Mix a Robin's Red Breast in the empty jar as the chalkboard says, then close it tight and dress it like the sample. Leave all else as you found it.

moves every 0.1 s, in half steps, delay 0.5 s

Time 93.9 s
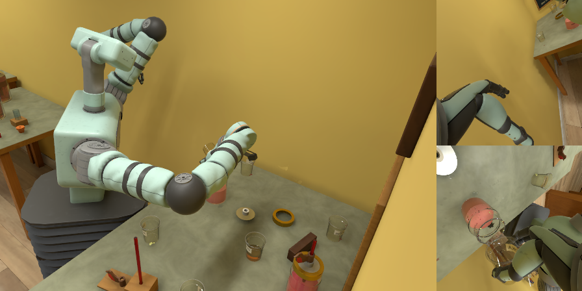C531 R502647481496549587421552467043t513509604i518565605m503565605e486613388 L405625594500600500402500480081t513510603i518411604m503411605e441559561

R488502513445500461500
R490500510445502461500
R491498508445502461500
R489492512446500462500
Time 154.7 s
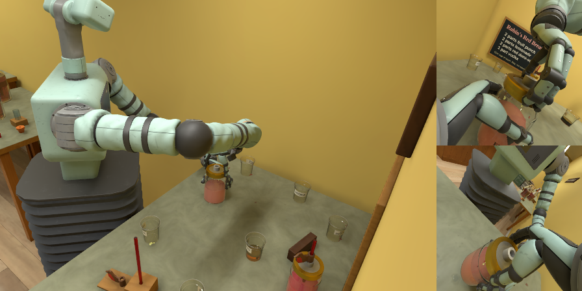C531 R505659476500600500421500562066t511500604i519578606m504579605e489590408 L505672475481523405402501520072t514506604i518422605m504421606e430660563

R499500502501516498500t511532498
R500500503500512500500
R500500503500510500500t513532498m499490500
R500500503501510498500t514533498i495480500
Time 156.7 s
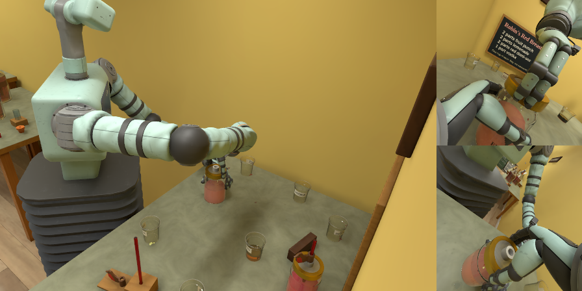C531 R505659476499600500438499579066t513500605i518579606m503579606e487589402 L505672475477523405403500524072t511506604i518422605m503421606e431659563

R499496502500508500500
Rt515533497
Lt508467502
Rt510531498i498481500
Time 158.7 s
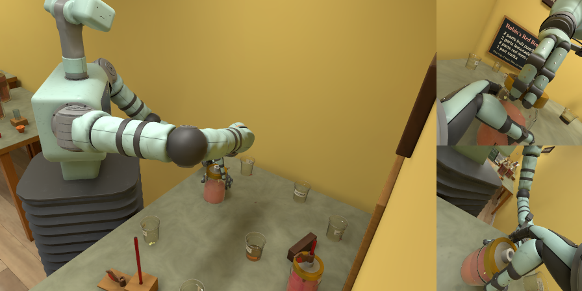C531 R505657477499600500448499585081t513490603i520589604m505590605e486588399 L505672475479523405402500521074t516508604i517421605m503421606e431659563

L511478558t500513493i501483494m501483495
L514474574501498498500t497514493i501484493m501483494
L513474572501496498500t496509495i501489494
L511476561500496500500t498502498i500494496
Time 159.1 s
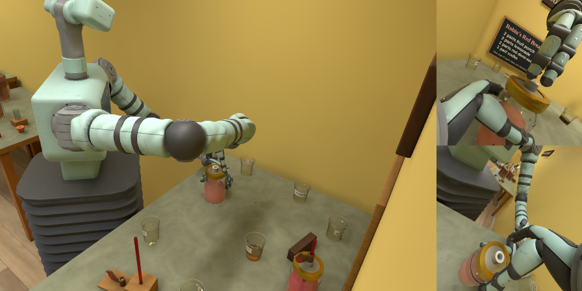C531 R505650476499600500446500584081t513490603i520589604m505590605e485584399 L505671477479523405402500522078t516510603i517419605m503419606e431659564

L505484534t499498501i500496497
L500494510t500497502i500497497m500499499
Li500497497
Li500497497
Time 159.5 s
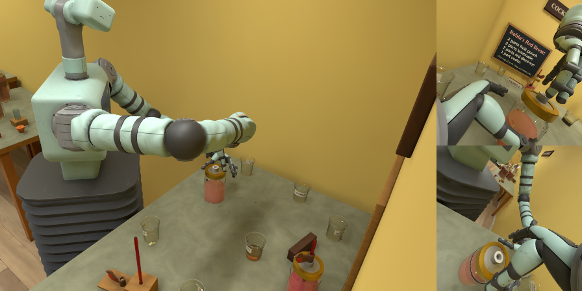C531 R505650476499600500446500584081t513490603i520589604m505590605e485584399 L509667492480524405402500521081t514524596i517405601m503402601e430656572

R496492495501498498500t500507501i500497501m500496500 Lt500499500i501497497
R491472476504488491500t500513501i500491501m500490500 Li501497497
R483454450508476483500t500515501i500488501m500487500 Li501497497
R473450417512468477500t500513500i500489500m500487500 Li500497497
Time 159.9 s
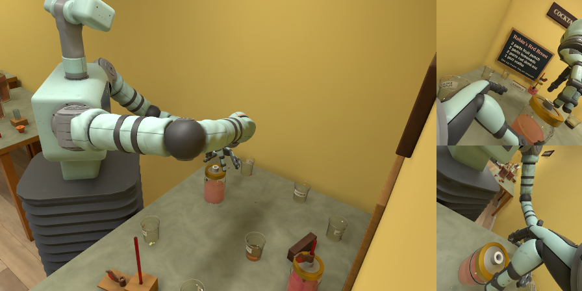C531 R505650476499600500446500584081t513490603i520589604m505590605e485584399 L510665496481523405402500520081t513521598i517404601m504400599e429655575

R465454393517464475500t500512500i500490499m500488500 Li500497497
R458460383514466478500t500512500i500489500m500488500 Li500497497
R456464382512470484500i500488500m500489500 Li500497497
R455468383510474490500t500507499i500499500m500499500 Li500497497
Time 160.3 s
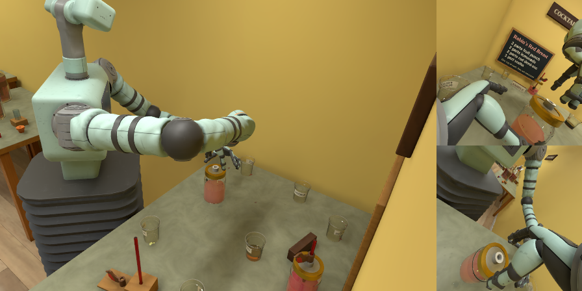C531 R504645471506600504439501579068t513500605i520580606m505581605e482581393 L510665496481523405402500520081t513520598i518404601m504400599e429655575

R454470388508480493500t501516497i499495499m500496499 Li500497497
R452470388504486498500t500499500i500499500m500499500 Li500497497
R449472389500490503500t500507499i500492499m500493499 Li500497497
R446474389495494506500t499493501i500498500m500499500 Li500497497
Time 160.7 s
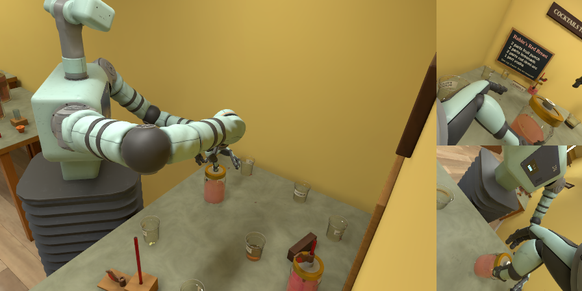C531 R496636447520596518422505562041t513514605i520567605m505567605e464577371 L510665496481524405402500520081t513520598i518404601m504400599e429655575

R444474392493498510500m500499501 Li500497497
R442476394489504514500 Li500497497
R440478394487508518500 Li501497497
R438482396483512522500e435500493 Li501497497
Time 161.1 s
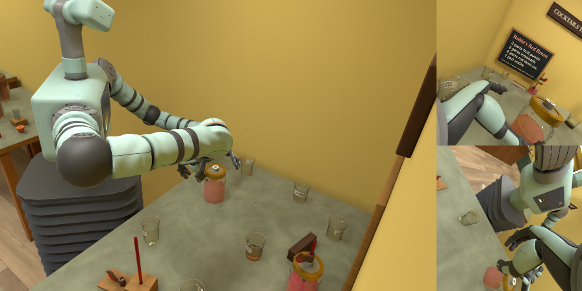C531 R486630422521595525415504553031t513520604i520564605m505564605e442574359 L510665496481523405402500520081t513520598i517404601m504400599e429655575

R436488402479516527500 Li501497497
R443506417478520529500 Li500497497
R453518437481518526500 Li500497497
R472514464488510516500 Li500497497
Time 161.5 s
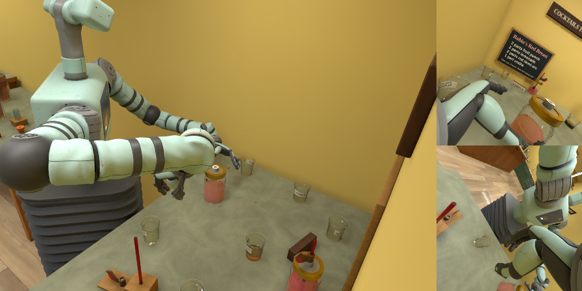C531 R474626398513597519416500555034t512516604i520562605m505563606e423572355 L510665496481523405402500520081t513520598i517404601m504400599e429655574

R487504488494504508500 Li500497497
Li500497497
Li500497497
Li500497497
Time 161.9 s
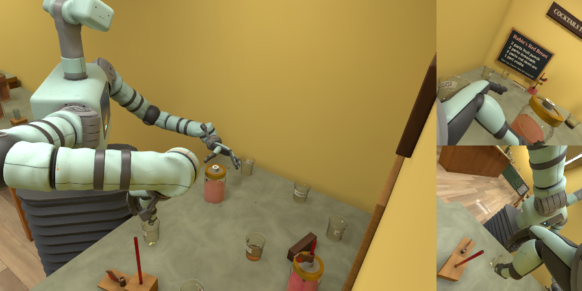C531 R462627379496600505425494566034t512516604i520562605m505563606e413572354 L510665496481524405402500520081t513520598i518404601m504400599e430655574

R497498500 Li500497497
R497502500t500503500i500498500m500496499 Li500497497
R496522502t500504500i500496500m500494499 Li500497497
R495540504t500504500 Li501497497
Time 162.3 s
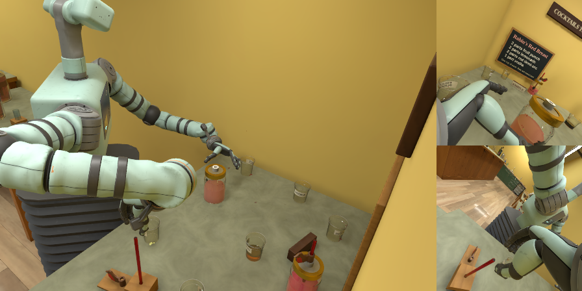C531 R460628377492600503426493567034t512516604i520562605m505563606e413571355 L510665496481523405402500520081t513520598i517404601m504400599e430655574

R495548504500502497500t500504500i500496500m500496500 Li501497497
R496546505t500501500i500499500m500501500 Li501497497
R495538504t500503500i500499500m500499500 Li500497497
R496528502t500501500i500499500 Li500497497
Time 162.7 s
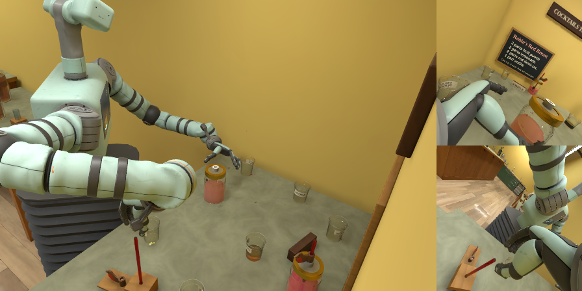C531 R460630377492600503426492567030t512518604i520561605m505560605e413572355 L510665496481524405402500520081t513520598i517404601m504400599e430655574

R496512502t500502500i501500500 Li500497497
Rt501506499i500497500m500497500 Li500497497
Rt500501500i500501500m500501500 Li500497497
Rt500504499i500499500m500499500 Li500497497
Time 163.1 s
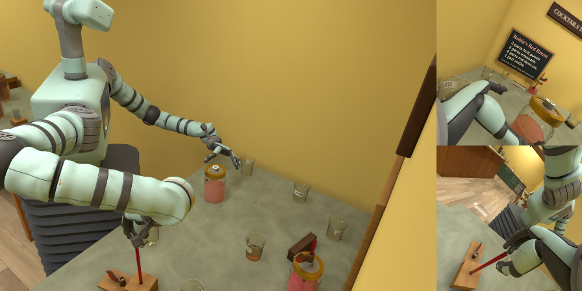C531 R460641378493600503427493568024t513521604i520558605m505558605e416572354 L510665496481524405402500520081t513520598i518404601m504400599e430655574

Rt499498501m500501501 Li500497497
Li500497497
R498496503 Li500497497
Rt500499500 Li500497497
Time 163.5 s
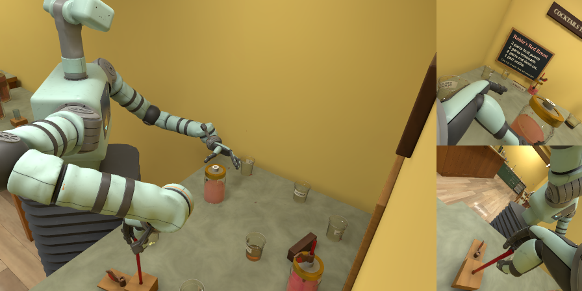C531 R459643378493600503427493568018t513525604i520556605m505555605e416572354 L510665496481524405402500520081t513520598i518404601m504400599e429655574

R498496503 Li500497497
Li501497497
Li501497497
Ri500501500m500498499 Li501497497
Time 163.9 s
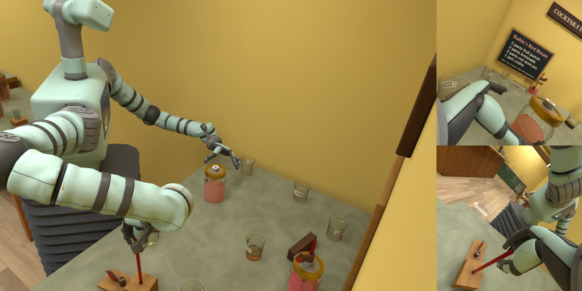C531 R459643378493600503427493568021t512523605i520556605m505556606e416572354 L510665496481524405402500520081t513520598i517404601m504400599e429655574

Rt500505500i500496500m500494499 Li500497497
Li500497497
Rm500495500 Li500497497
Rt500504500i500496500m500496500 Li500497497
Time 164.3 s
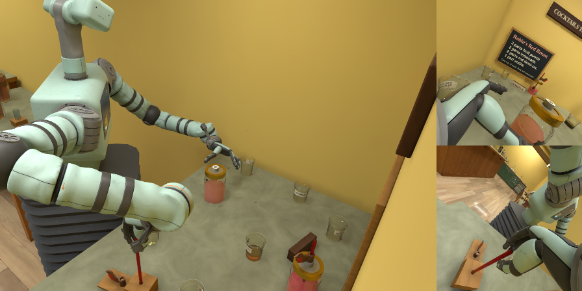C531 R459643378493600503427493568021t512523604i520556605m505556606e416572354 L510665496481524405402500520081t513520598i518404601m504400599e429655574

Rt500504500i500496500m500496500 Li500497497
Rt500504500i500496500m500495500 Li500497497
Rt500504500i500496500m500496500 Li500497497
Rt500504500i500496500m500495500 Li500497497
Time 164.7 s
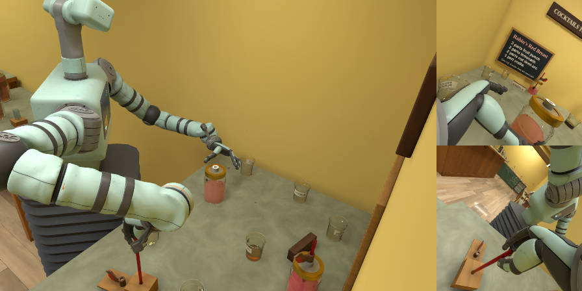C531 R459643378493600503427493568012t513527604i520553605m505551605e416572354 L510665496481524405402500520081t513520598i518404601m504400599e430655574

Rt500505500i500496500m500496500 Li500497497
Rt500501500i499500500m500500499 Li500497497
Rt501505498i499498499m500499499 Li500497497
Rt501508496i499496498m500499498 Li501497497
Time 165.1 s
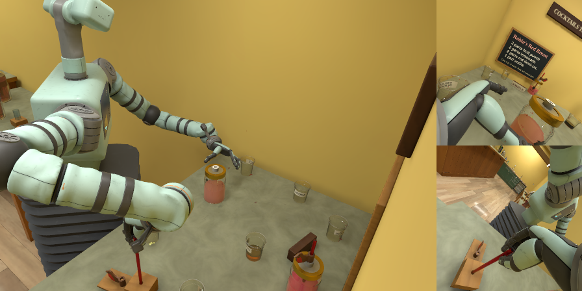C531 R459643378493600503427493568004t513531605i520549605m505546605e416572354 L510665496481524405402500520081t513520598i517404601m504400599e429655574

Rt501507497m500498499 Li501497497
Rt501507498i499494498m500497499 Li501497497
Li500497497
Rm500499500 Li500497497
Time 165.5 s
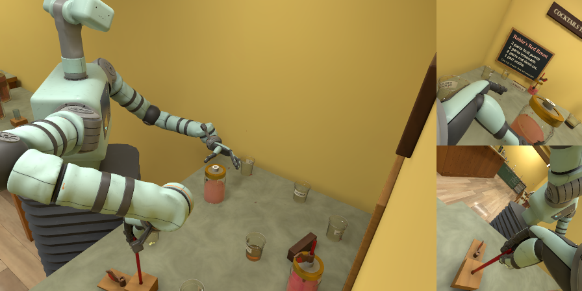C531 R459643378493600503427493568001t512533605i520548606m505543604e416572354 L510665496481524405402500520081t513520598i517404601m504400599e429655574

Li500497497
R498482503 Li500497497
R498460503m500498499 Li500497497
R500436510499498502500e486502499 Li500497497
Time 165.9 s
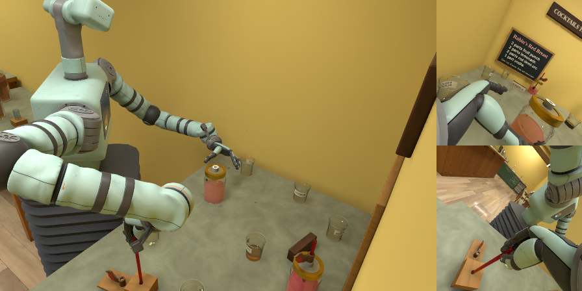C531 R459643378493600503427493568000t512534604i520547605m505542604e416572354 L510665496481524405402500520081t513520598i518404601m504400599e430655574

R502418524499496502500 Li500497497
R511422551500492500500 Li500497497
R520438583502488501500 Li500497497
R528452602502486501500 Li500497497
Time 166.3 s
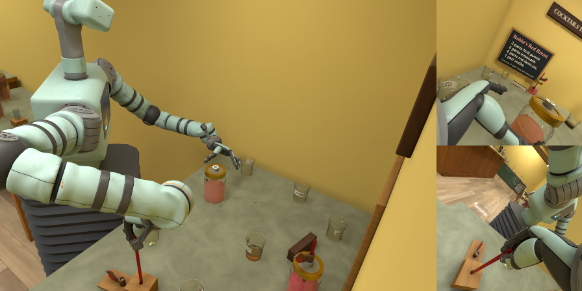C531 R460639378493600503427493568000t512534604i520547605m505542604e415572354 L510665496481524405402500520081t513520598i517404601m504400599e429655574

R532458607500486500500 L499498502i500497497
R531460609502486501500 Li501497497
R531462609502484501500 Li501497497
R532464607503484500500 Li501497497
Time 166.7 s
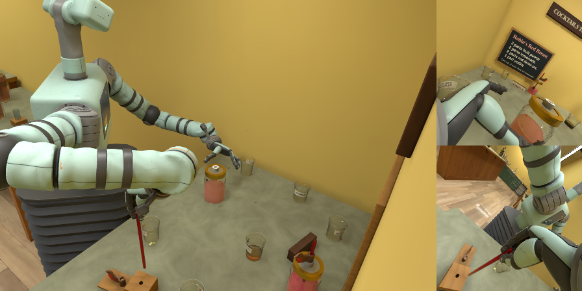C531 R462624389493600501423494563000t512534604i520547605m505542604e418572354 L510665496481524405402500520081t513520598i517404601m504400599e429655574

R534466608503486500500e604488548 Li500497497
R538468609503486500500e606486562 Li500497497
R541468609501484498500 Li500497497
R541470609500482500500 Li500497497
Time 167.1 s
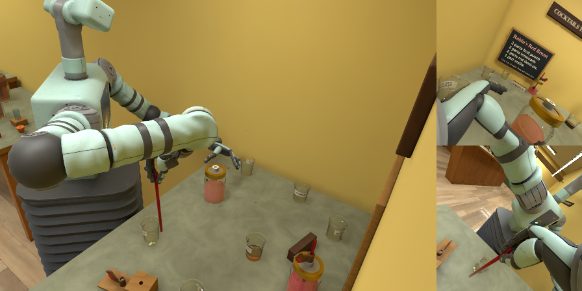C531 R470615411492600500416494554000t512534604i520547605m505541604e437572358 L510665496481524405402500520081t513520598i518404601m504400599e429655575

R543472605500482500500 Li500497497
R548476606503482500500 Li500497497
R550478606503480500500 Li500497497
R554482601501478498500 Li500497497
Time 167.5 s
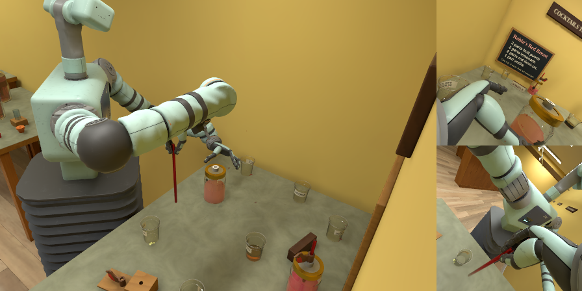C531 R478608434492600499410493544000t512534604i520547605m505541604e460570371 L510665496481524405402500520081t513520598i518404601m504400599e429655575

R559488597501476498500 Li500497497
R558502582501478498500 Li500497497
R551518561501480498500 Li501497497
R535520537502486497500 Li501497497
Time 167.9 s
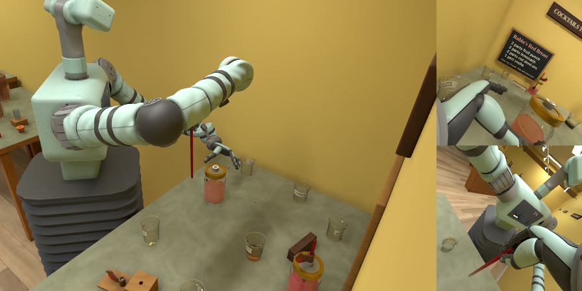C531 R489603457491600498405492530000t512534604i520547605m505541604e478568393 L510665496481523405402500520081t513520598i517404601m504400599e429655575

R516510515 Li501497497
R503502502500498497500 Li500497497
Rt502507498i498494498 Li500497497
Li500497497
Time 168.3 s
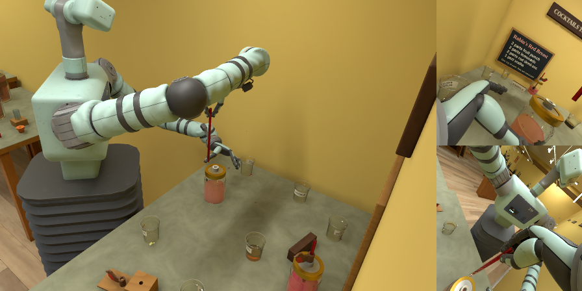C531 R502604475491600497401492514000t512534604i520547605m505541604e485567419 L510665496481523405402500520081t513520598i517404601m504400599e429655575

Li500497497
Li500497497
Li500497497
R497498498 Li500497497
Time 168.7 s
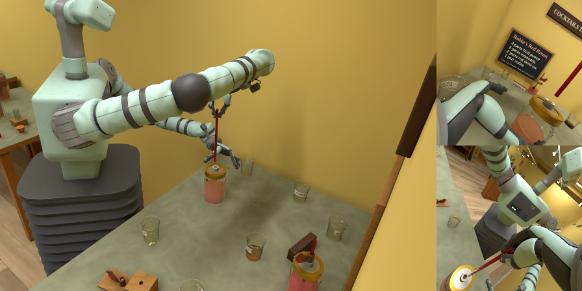C531 R504605477492600497401493511000t512534604i520547605m505541604e486567423 L510665496481523405402500520081t513520598i518404601m504400599e429655575

R495498496 Li500497497
R495498496 Li500497497
Li500497497
Li500497497
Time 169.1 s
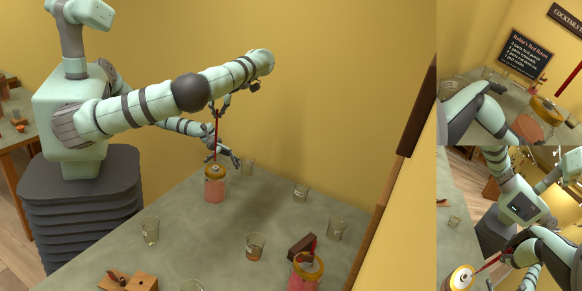C531 R504606477493600497401493511000t513534604i520548605m505541604e486567423 L510665496481523405402500520081t513520598i517404601m504400599e429655575

Li501497497
R498500499 Li501497497
R498504499498500499500 Li501497497
R500508497496500499500 Li500497497
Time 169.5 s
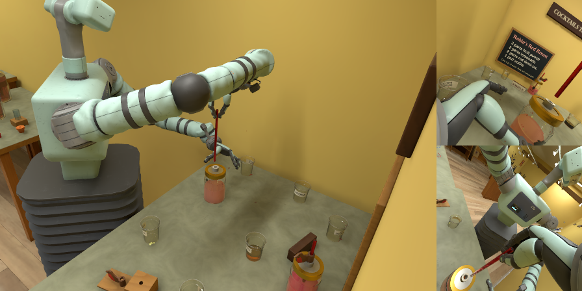C531 R504606477493600497401493511000t513534604i520548605m505541604e486567422 L510665496481523405402500520081t513520598i517404601m504400599e429655575

R500508497496500499500 Li500497497
R500506497496500499500 Li500497497
R500504497 Li500497497
Li500497497
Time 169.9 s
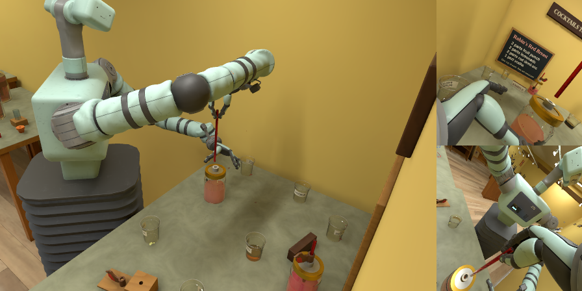C531 R504606477493600497401493511000t513534604i520548605m505541604e486567423 L510665496481523405402500520081t513520598i518404601m504400599e429655575

Li500497497
R496498499 Li500497497
Li500497497
Li500497497
